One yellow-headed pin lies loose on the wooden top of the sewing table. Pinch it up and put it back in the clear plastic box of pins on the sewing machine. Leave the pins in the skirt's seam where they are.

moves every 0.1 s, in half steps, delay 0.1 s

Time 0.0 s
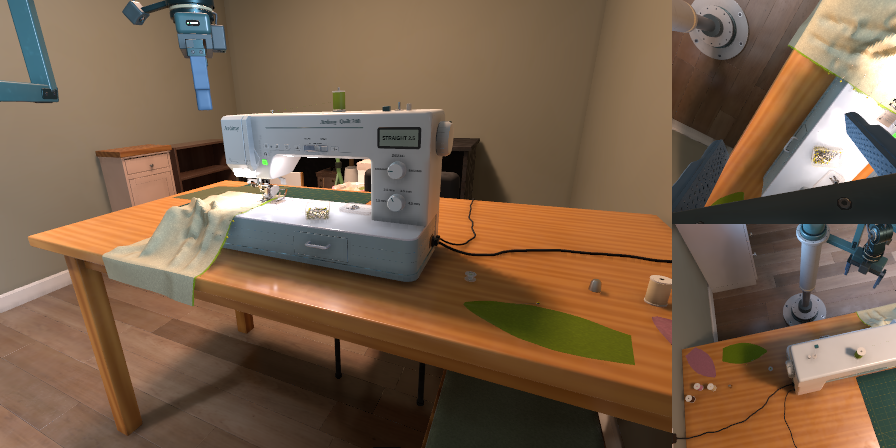C519 R446502407500600500468500595110

hold
R512506498501500497500
R529514493500502496500
R555526487501504491500
R575534484502504489489
R592542482504504483500
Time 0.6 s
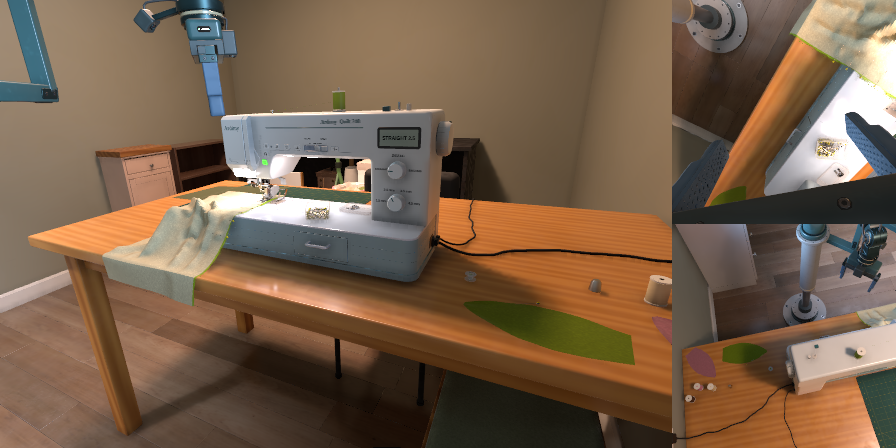C519 R453506406504600501470500595101

R604546480504504481489
R607550478504504481500
R609550478504506481489
R608550476504506481500
R607550476504506481489
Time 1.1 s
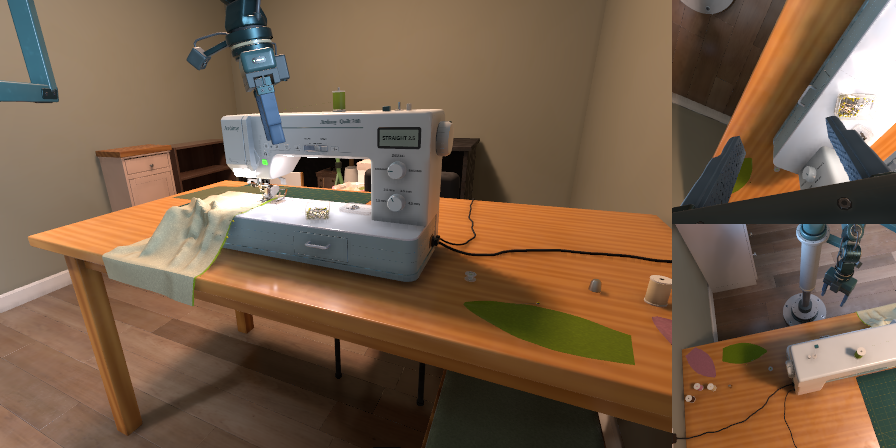C519 R478517401518598504473501596077

R607550476503504480500
R607550478505504479489
R607550478505506479500
R609552478504506481489
R607550478504506481500
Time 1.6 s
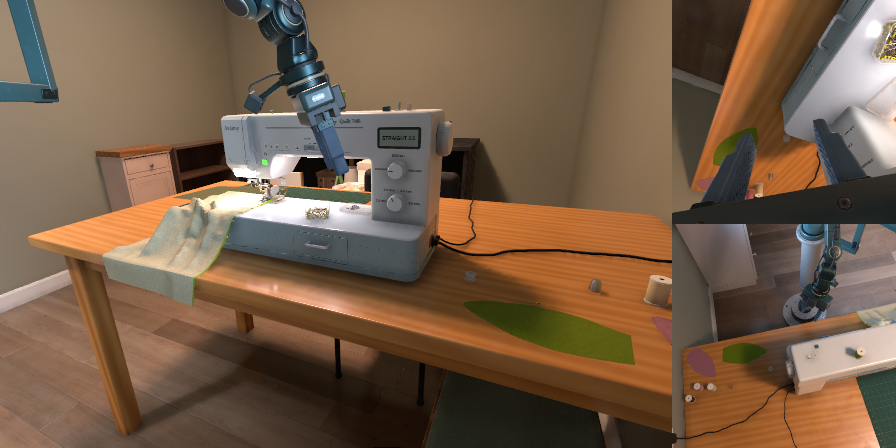C519 R504529396533594506478502597046

R605550479504504481488
R605552479505504481500
R605552479504504481489
R605552477504506481500
R605552479504506481491
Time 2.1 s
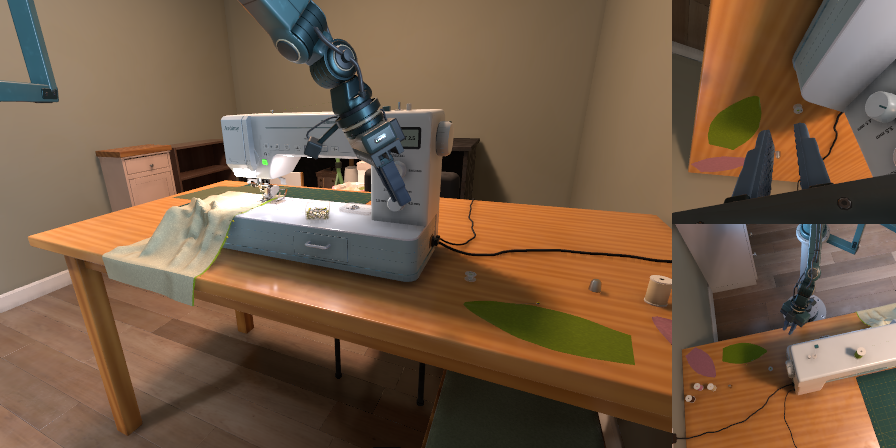C519 R529541390547588507482502598021

R603554478505506481500
R605554479505506481500
R603556478505504481500
R603556478503504480500
R601558479503504480500
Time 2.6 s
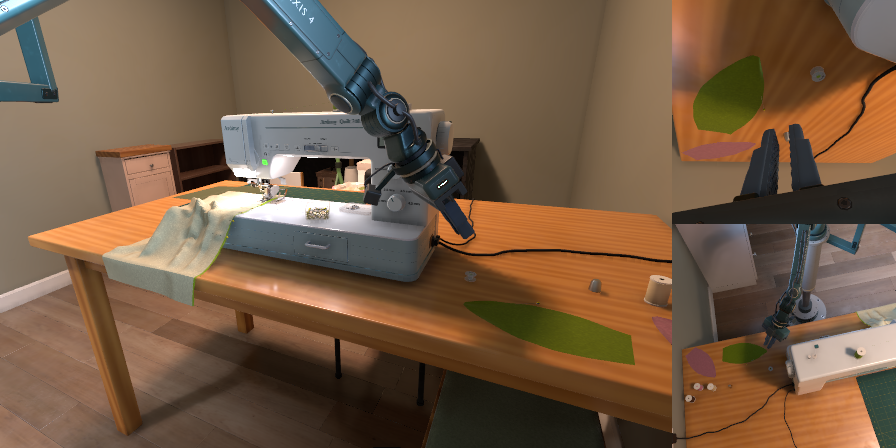C519 R556556385561579507487501599012

R600560481504506481500
R593560479503504486500
R583558483503502490500
R568550487
R550540490
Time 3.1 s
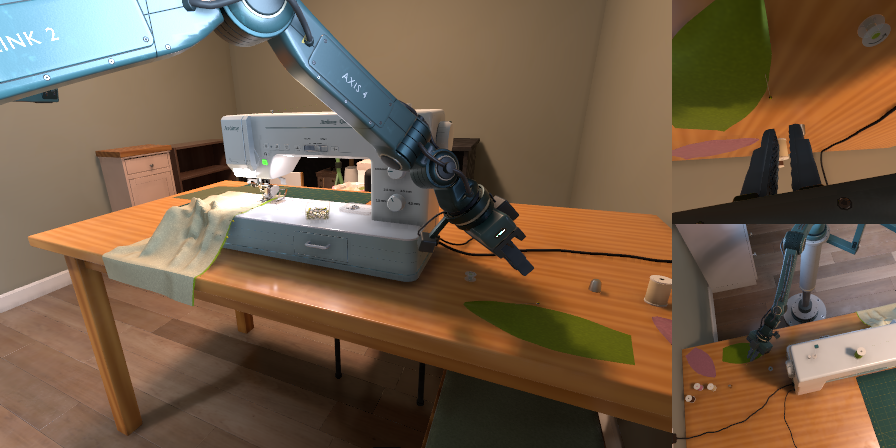C519 R578569380569572507490500599012

R528524496
R512512498
R503502501
hold
hold
R502512499
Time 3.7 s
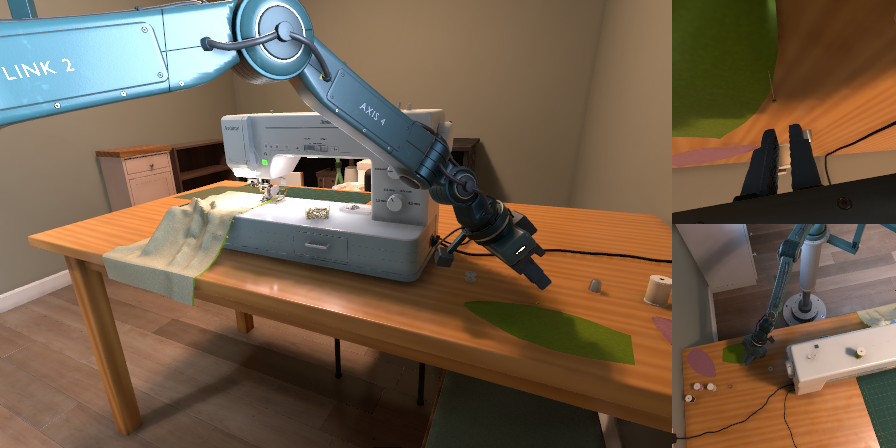C519 R581573379569572507490500599012

R506526498
R507536495
R506532498
R502524499
R500516500
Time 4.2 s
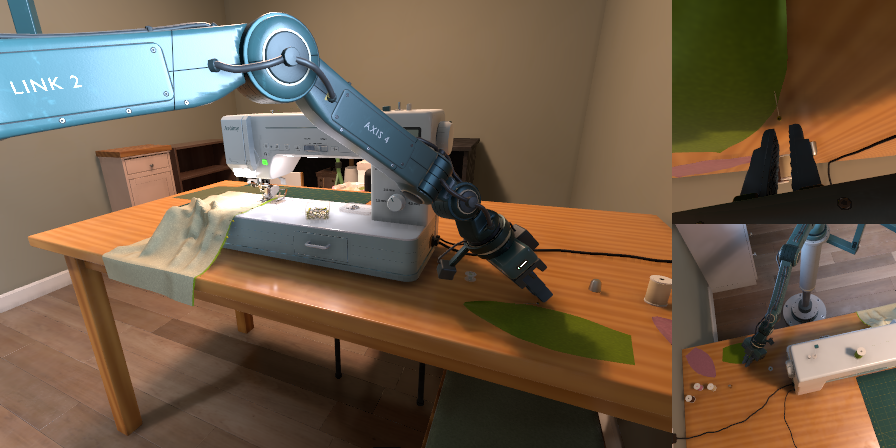C519 R583579379569572507490500599012

R500508500
hold
hold
R500500500500500500488
hold
hold
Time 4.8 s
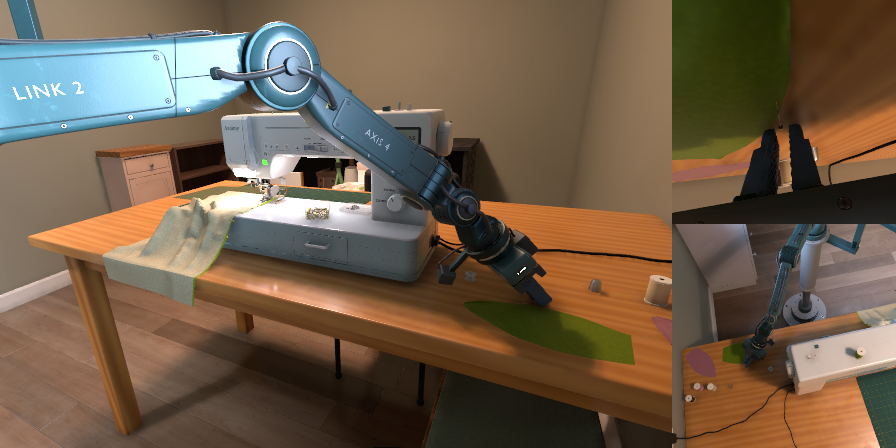C519 R583580379569572507490500599012

hold
R500500500
R500490500
R498480501
R496464500
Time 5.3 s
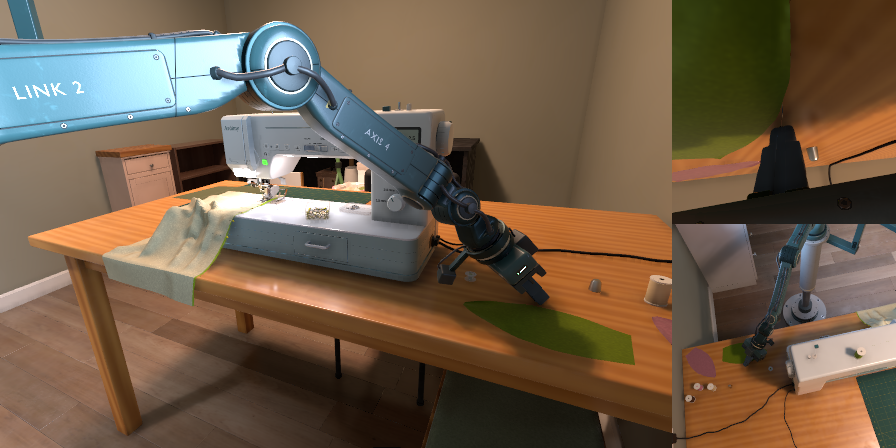C519 R583580379569572507490500599000

R491456499
R491458499
R491468499
R496482500
hold
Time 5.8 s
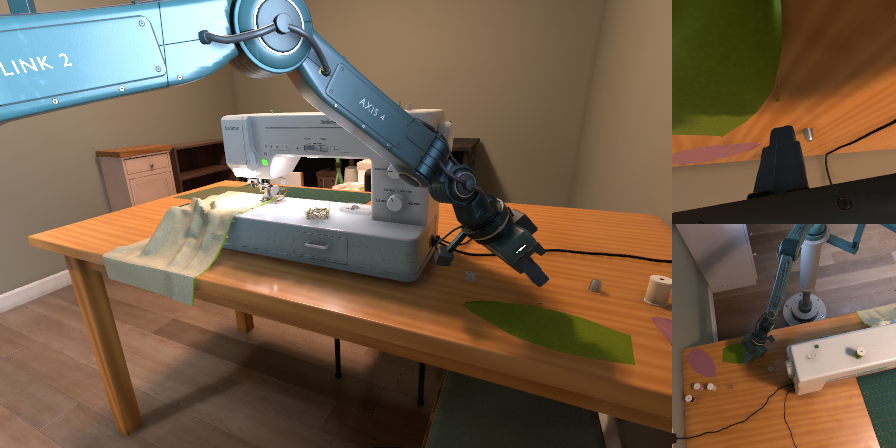C519 R581571379569572507490500599000

hold
R504510500500500500512
R511522500
R515534499
R515538501
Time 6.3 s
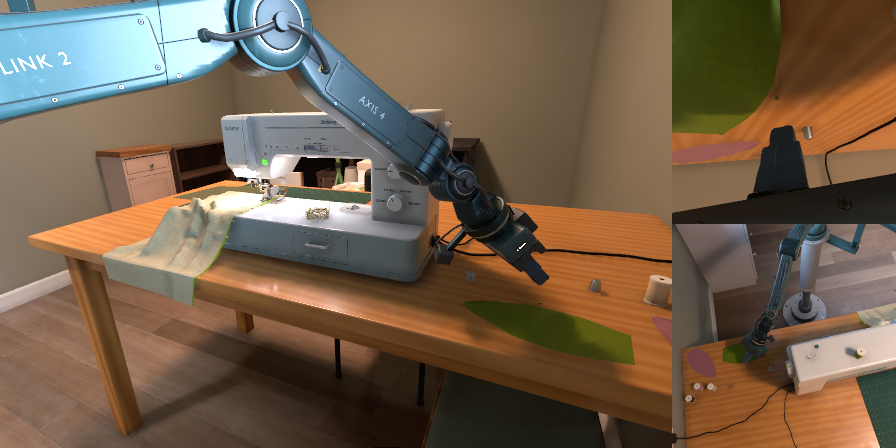C519 R582573379569572507490500599012

R511538502
R509532501
R504524500
R502514499
hold
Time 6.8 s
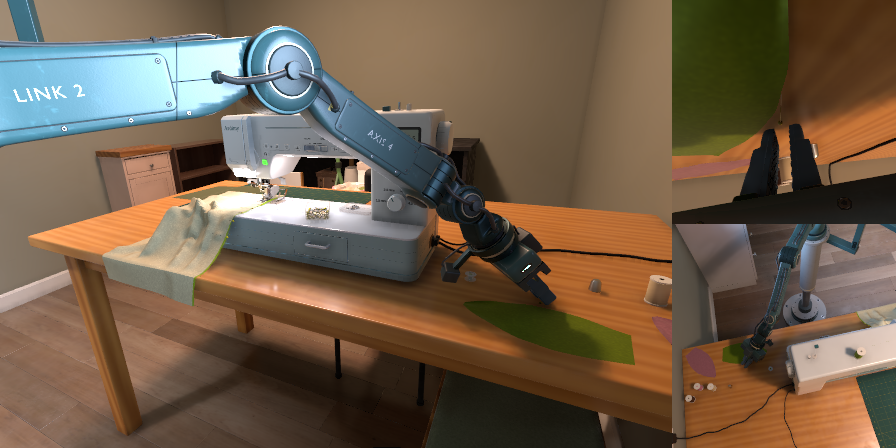C519 R584580379569572507490500599012

hold
R500502500
R500502500500500500488
hold
hold
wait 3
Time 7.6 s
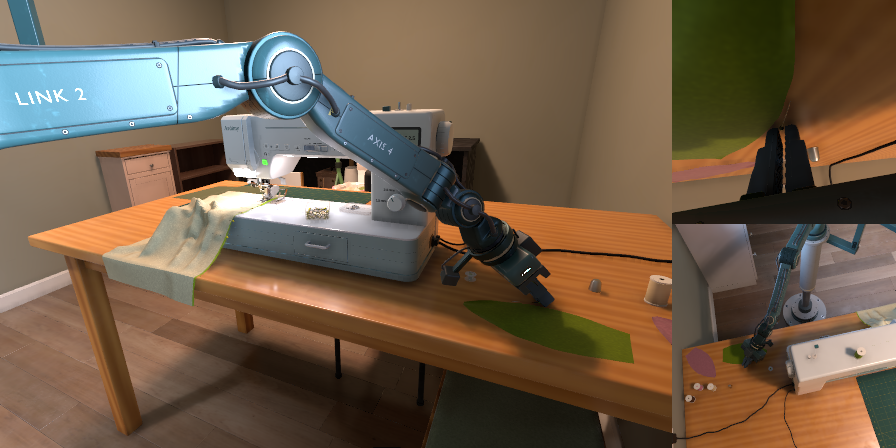C519 R584581379569572507490500599003

R500496500
R500486500
R498472501
R494458500
R491456499
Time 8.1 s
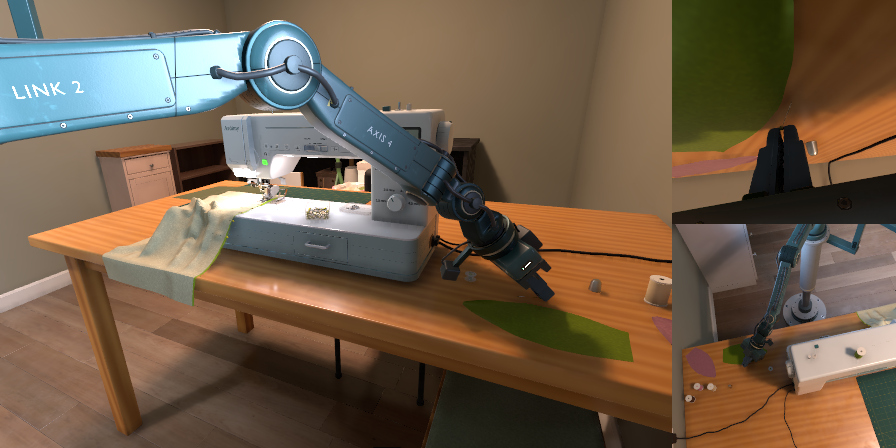C519 R584577379569572507490500599003

R491460499
R493476498
R496488500
hold
hold
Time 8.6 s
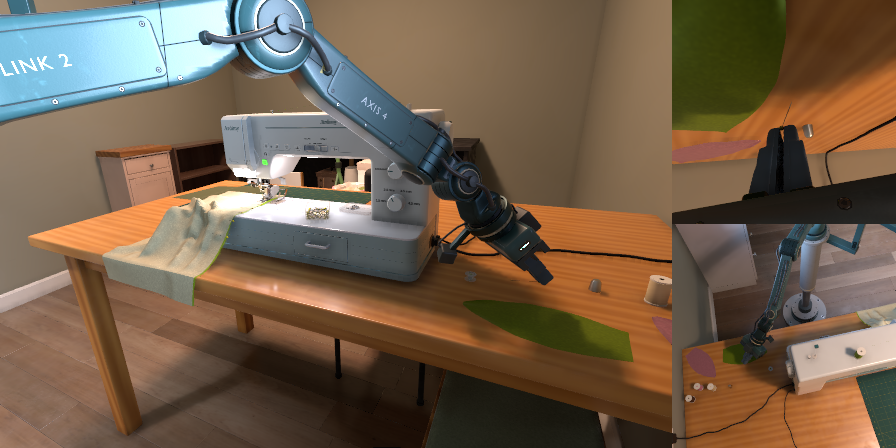C519 R582571378569572507490500599003

hold
R485490501500498500500
R469480503500494500500
R449468511502484499500
R438464517502472499500
R426460526502464499500
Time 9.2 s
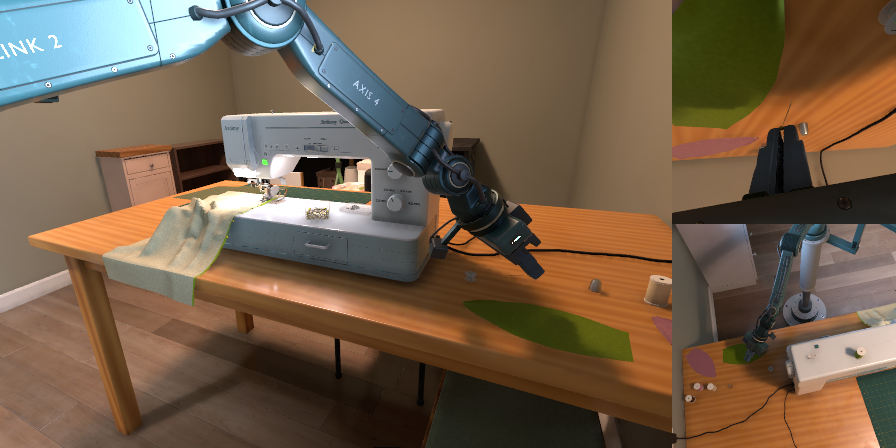C519 R576567380569572512483500599003

R422460530502460499500
R417464536502460499500
R420466537502460499500
R417470540502458499500
R419470540502460499500
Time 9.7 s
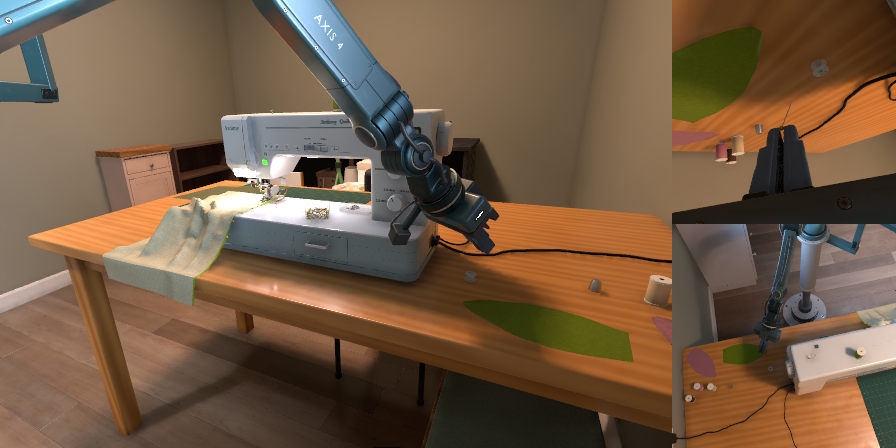C519 R558558386563571532456499590003

R418472542502460499500
R416472545502458499500
R416474545502458499500
R416476545502460499500
R415476547502460499500
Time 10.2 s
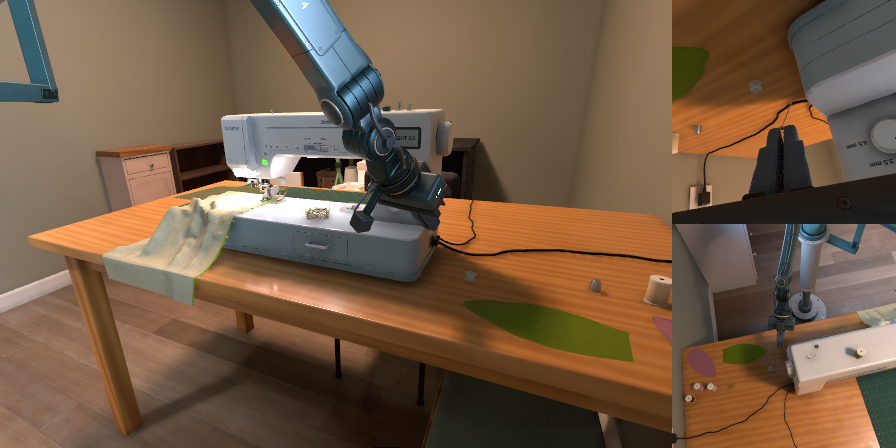C519 R539552396550569552429499570003

R417478547502460499500
R418478549502458499500
R419480550502458499500
R417482553502458499500
R419484557502458499500
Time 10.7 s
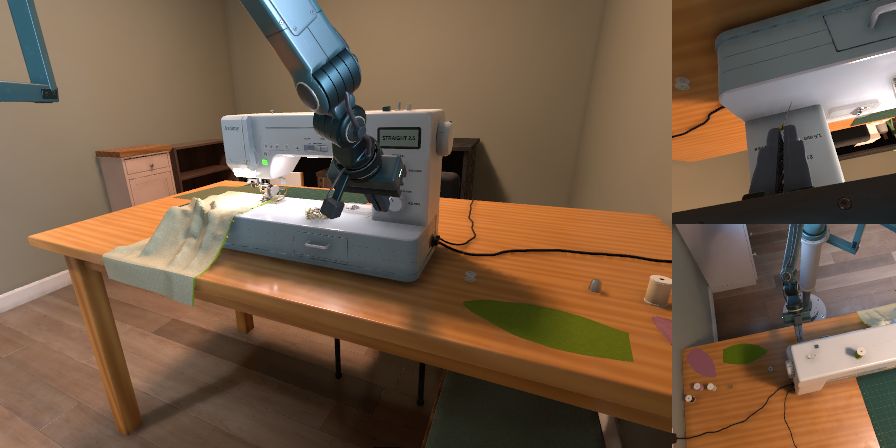C519 R519546408531568566410499543003

R423486562504460499500
R427490562504460499500
R427494566502460499500
R432496569502462499500
R435498572502472499500
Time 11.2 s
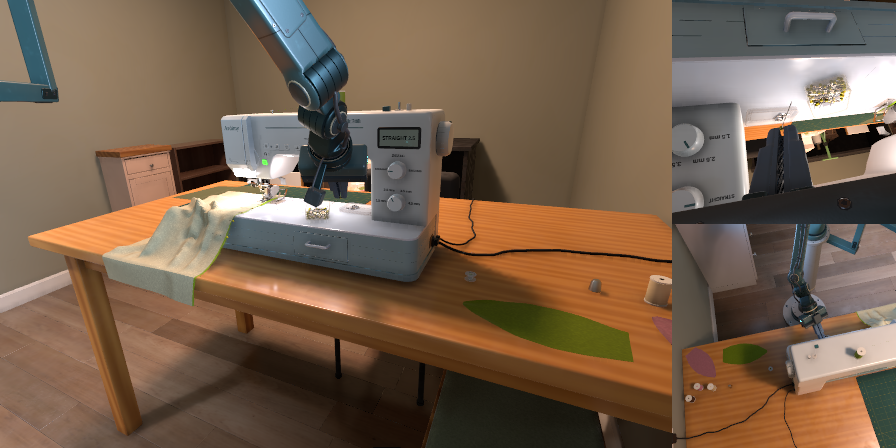C519 R499543423505567574400500507003

R445502570502484499500
R457502561
R472504545500498500500
R485502523
hold
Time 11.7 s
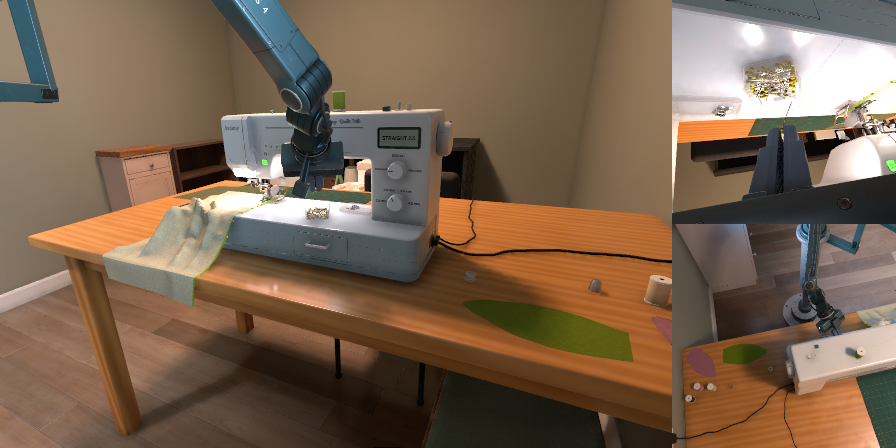C519 R488544437498566575400500497003

R501500502
hold
R500500500
R500504504
R500512511
R501522519
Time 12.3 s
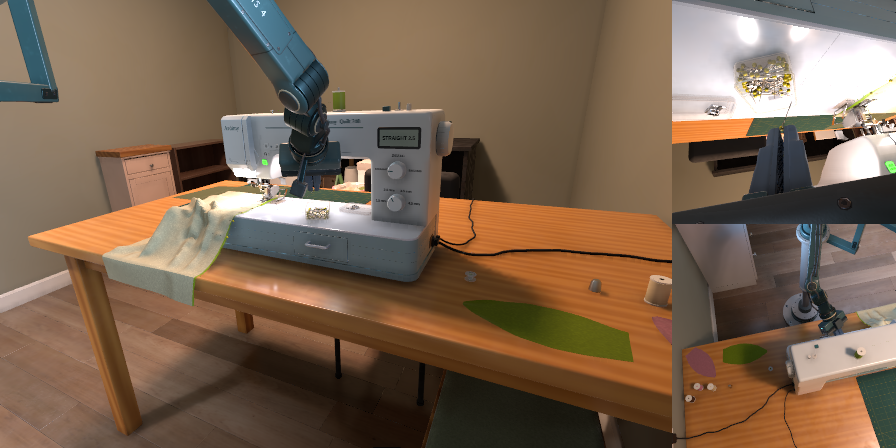C519 R487544438498566575400500497003

R500528523
R500530523
R500530517
R500524511
R500518504
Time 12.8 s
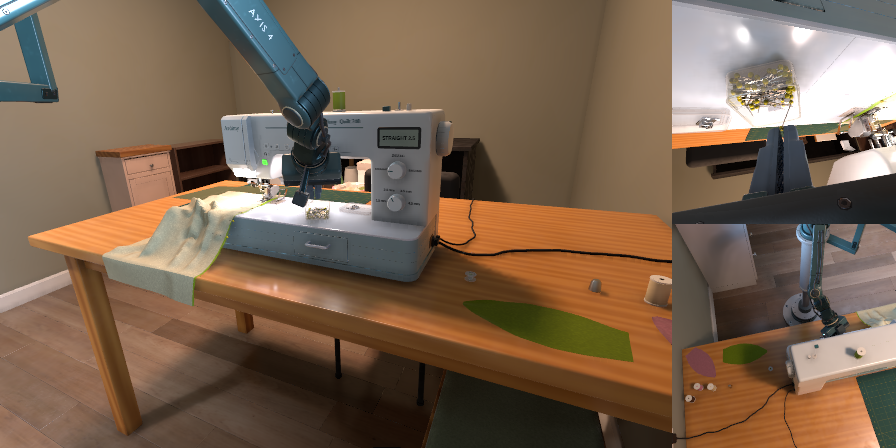C519 R488550443498566575400500497003

R501510502
hold
R500502500
hold
hold
R500500500500500500510
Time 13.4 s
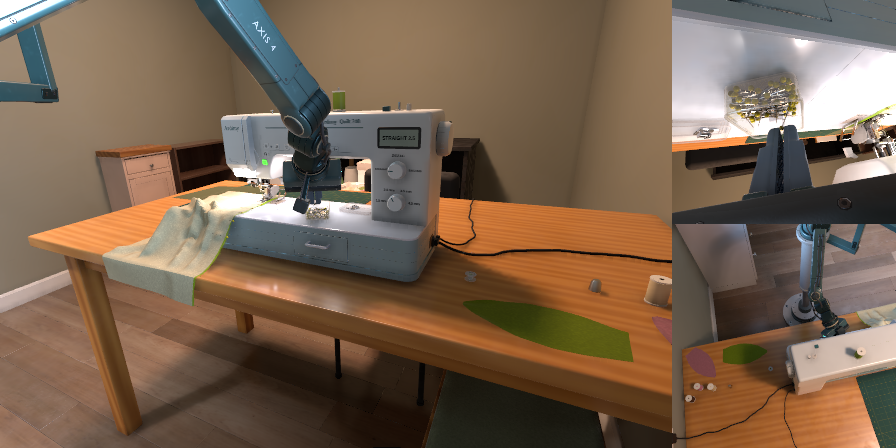C519 R488553444498566575400500497003

R500500500500500500507
hold
hold
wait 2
R500494496
R501484491
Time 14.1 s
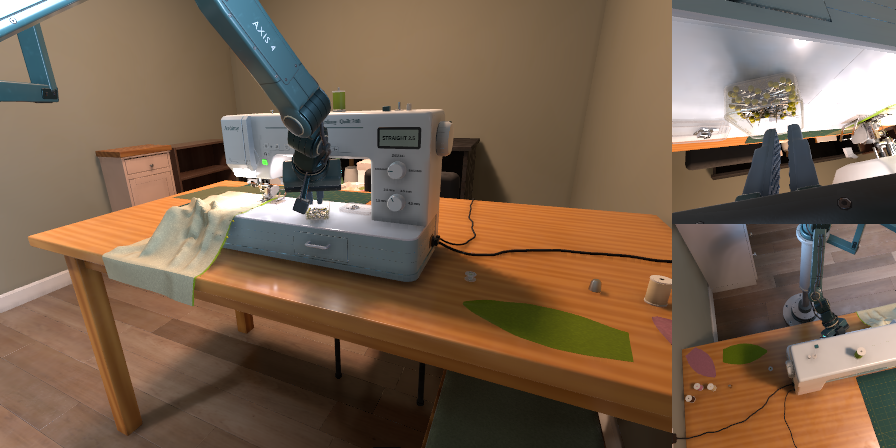C519 R488553444498566575400500497009

R499468481500500500504
R497454469
R492446458500500500526
R490442450
R488442447500500500521
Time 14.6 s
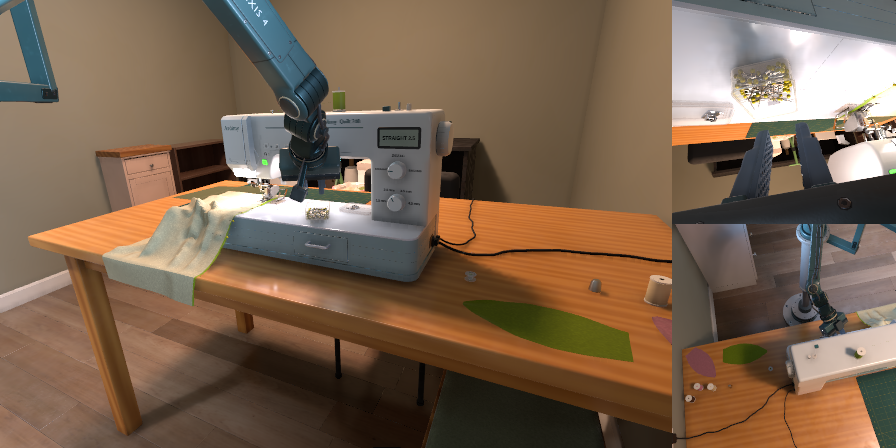C519 R487545438498566575400500497034

R488444447
R489452455498500501505
R492464467
R494478479
R498490490
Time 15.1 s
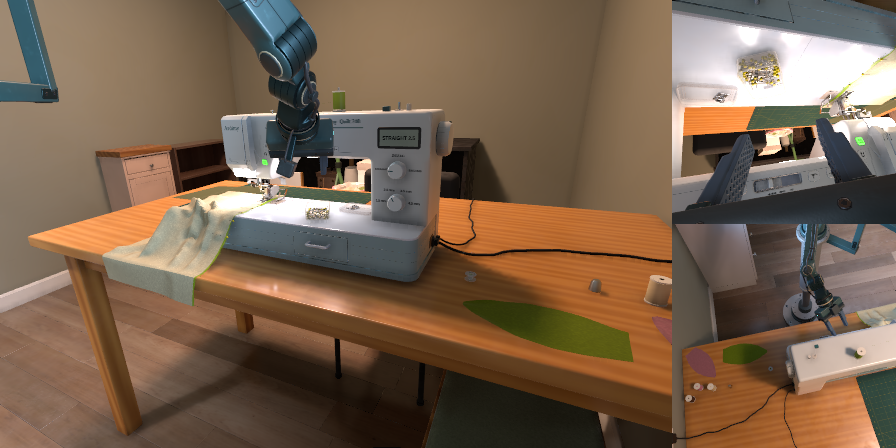C519 R484532426498567575400500497060

hold
hold
hold
hold
hold
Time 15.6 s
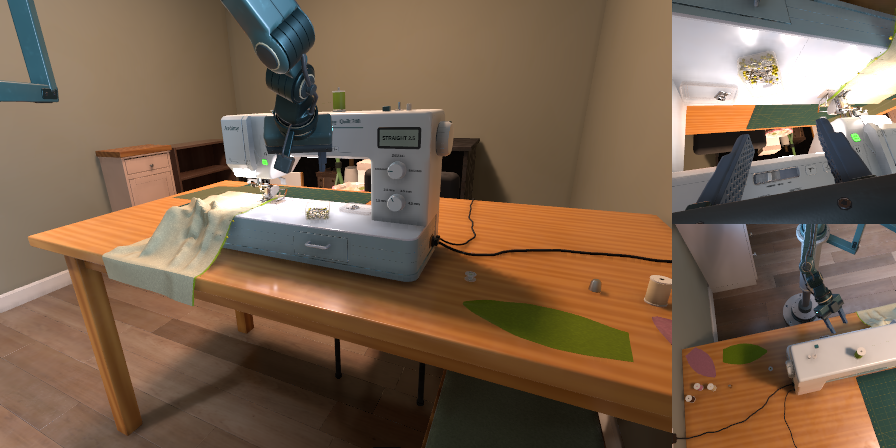C519 R484531426498567575400500497060

hold
hold
hold
hold
hold
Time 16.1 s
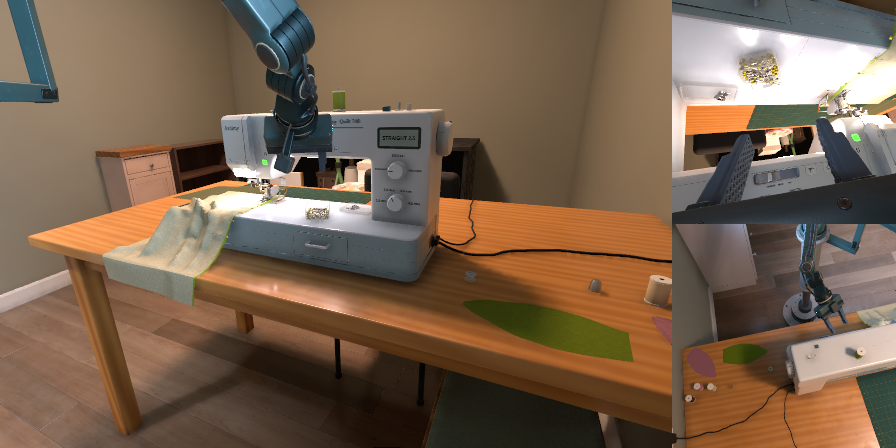C519 R484531426498567575400500497060

done
